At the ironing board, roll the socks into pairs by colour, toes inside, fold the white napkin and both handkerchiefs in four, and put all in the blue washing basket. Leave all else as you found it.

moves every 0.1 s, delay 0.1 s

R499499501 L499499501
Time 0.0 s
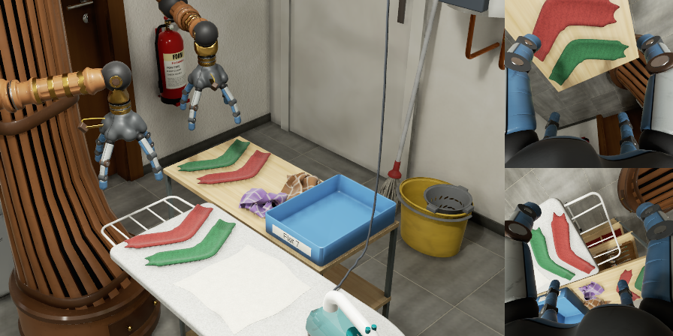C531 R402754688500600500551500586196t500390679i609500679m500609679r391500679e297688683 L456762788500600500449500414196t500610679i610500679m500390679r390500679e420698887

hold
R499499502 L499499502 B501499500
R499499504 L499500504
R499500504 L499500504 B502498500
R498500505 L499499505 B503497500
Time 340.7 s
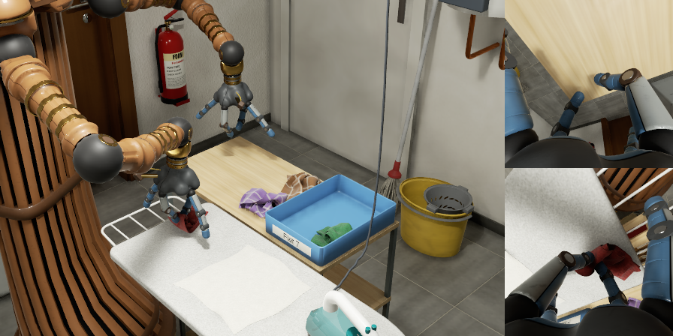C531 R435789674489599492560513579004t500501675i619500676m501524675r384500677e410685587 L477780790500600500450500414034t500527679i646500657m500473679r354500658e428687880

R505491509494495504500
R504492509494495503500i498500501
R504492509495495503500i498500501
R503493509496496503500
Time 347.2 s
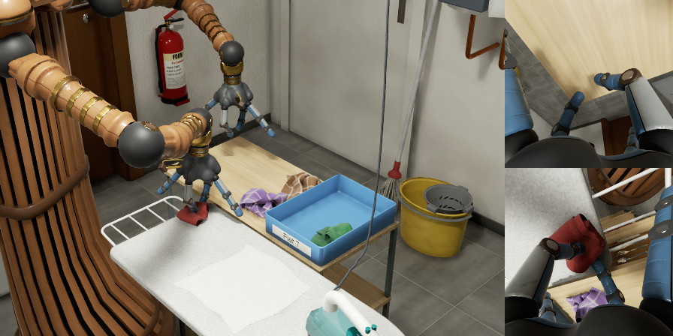C531 R449797700494600495544507589023t500477679i638500664m500520678r358500662e427692608 L477780790500600500450500414034t500527679i646500657m500473679r354500658e428687880

Rr498500498
Ri505500495
Rr496500496
R499499500501500500500i505500495
R499497500502500499500
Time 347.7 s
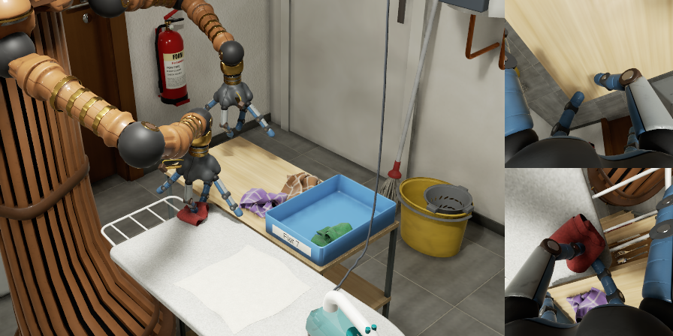C531 R449797700494600496544506590023t500478679i638500664m500520678r361500663e426692608 L477780790500600500450500414034t500527679i646500657m500473679r354500658e428687880

R499495500502500499500
R499494499502500499500r494500495
R499493499503500498500
R499492500503500498500
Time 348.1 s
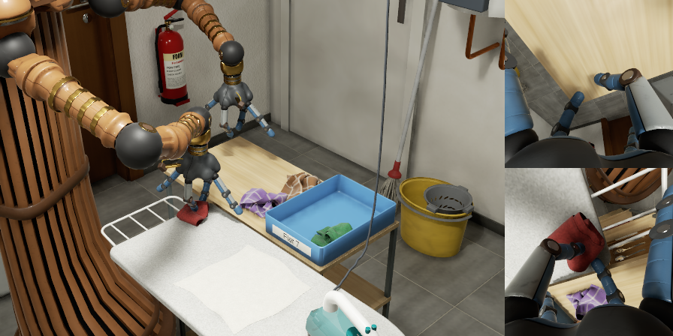C531 R450794700496600499544502590023t500477679i639500664m500520678r358500661e425692605 L477780790500600500450500414034t500527679i646500657m500473679r354500658e428687880

R498492500502500499500
R498492499
R498492498t500499500i505500496m500503501r498500498
R498492498
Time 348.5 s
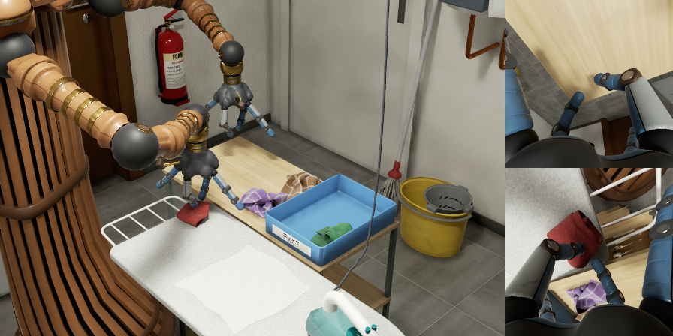C531 R449791700497600501544500590023t500477679i639500664m500520678r355500659e424690603 L477780790500600500450500414034t500527679i646500657m500473679r354500658e428687880

R498493498i505500496
R498495498i505500496
R498496498
Rr497500497
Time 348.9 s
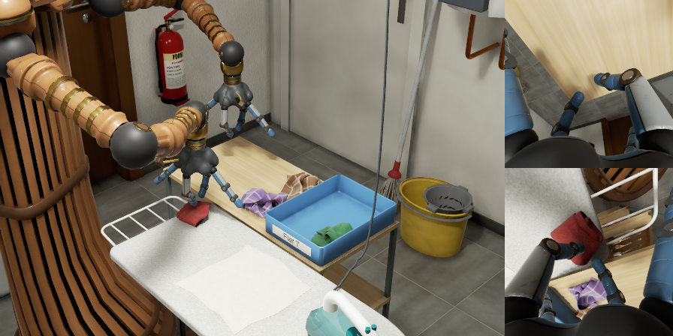C531 R449789699497600501544500590026t500477679i645500659m500522679r356500660e423689602 L477780790500600500450500414034t500527679i646500657m500473679r354500658e428687880

hold
hold
R498499498
R497499496e499498497
R496500493e498496495
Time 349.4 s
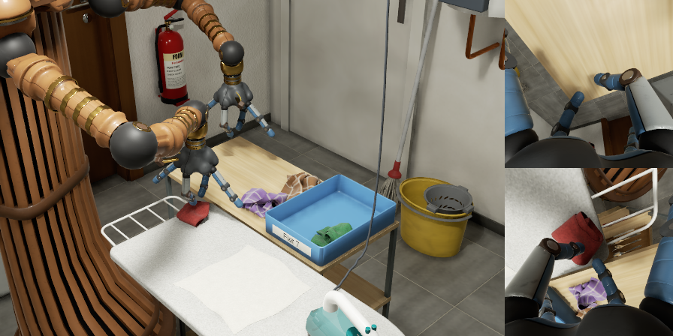C531 R449789698497600501544500590026t500477679i646500658m500522679r356500660e423689602 L477780790500600500450500414034t500527679i646500657m500473679r354500658e428687880

R495500491
R495499490
R495501490
R496505492
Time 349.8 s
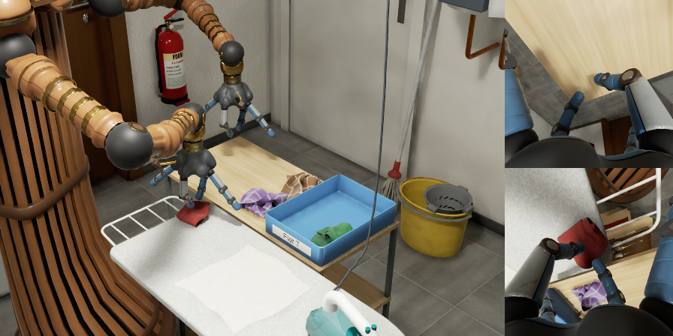C531 R447789695497600501544500590026t500477679i646500658m500522679r356500660e421688598 L477780790500600500450500414034t500527679i646500657m500473679r354500658e428687880

R497509495
R498511497
R498511499
R499511499
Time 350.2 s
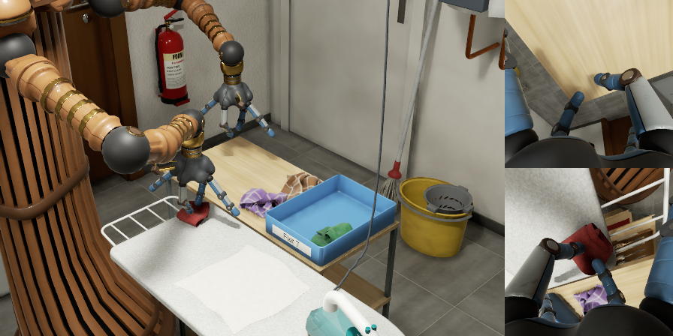C531 R446794693497600501544501590026t500477679i646500658m500522679r356500660e419690598 L477780790500600500450500414034t500527679i646500657m500473679r354500658e428687880

R499511499
R498510500m500501500
R498509500
R499507499
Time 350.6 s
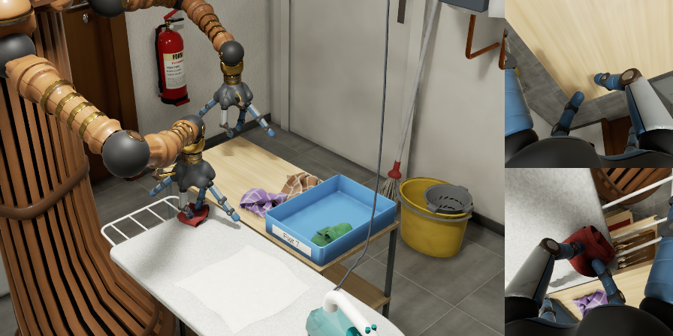C531 R447798694497600501544500590025t500477679i646500658m499521677r356500660e419693599 L476780790500600500450500414034t500527679i646500657m500473679r354500658e428687880

R498506498500501500500
R498506498m501504502
Rm501504503
Rm501505503
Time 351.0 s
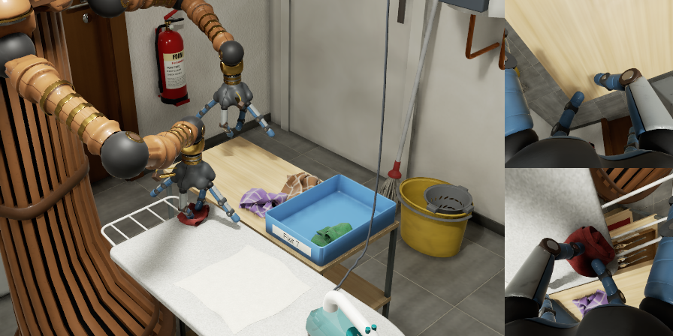C531 R447798694497600502545499589025t500477679i646500658m500521677r356500660e418694599 L476780790500600500450500414034t500527679i646500657m500473679r354500658e428687879

R498505498m501505504
hold
Rm500506504
Rm500506504
hold
Rt500499501m500507505
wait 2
Rt500504500m500504502r498500498
Rt500505500m500503501
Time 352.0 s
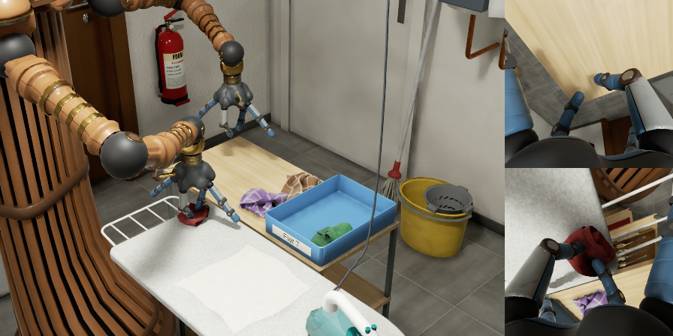C531 R447798694498600502545499589024t500477679i646500658m500521678r356500660e418694598 L476780790500600500450500414034t500527679i646500657m500473679r354500658e428688879

Rt500505500m500502501
Rt500506500
Rt500506500
Rt500507496i498500501m500493497r498500498
